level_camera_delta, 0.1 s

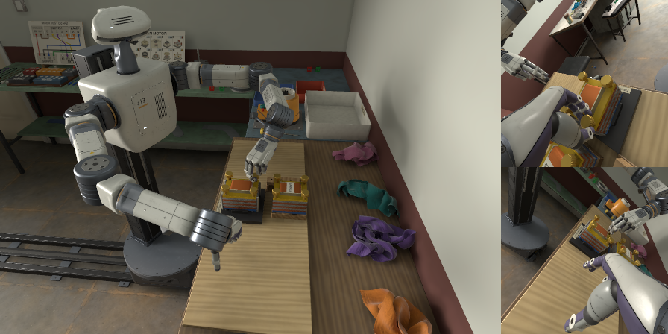R -88 664 515, 0 100 0, 11 0 99, 96, tips 15 -10 123, 24 103 125, 6 105 125, -10 40 66, -21 39 60. L 9 675 834, 0 100 0, 67 0 74, 17, tips 15 -31 124, 24 -63 125, 5 -62 124, -10 -43 56, -22 -42 51. Base. Camera 807, -1 61 79, 100 2 0

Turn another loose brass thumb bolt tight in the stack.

R499500500500500500500t500500500i500502500m500500500r500500500l500500500 L499500500500558500485t503469487i497517494m500512495r500499499l501500501 B500500500
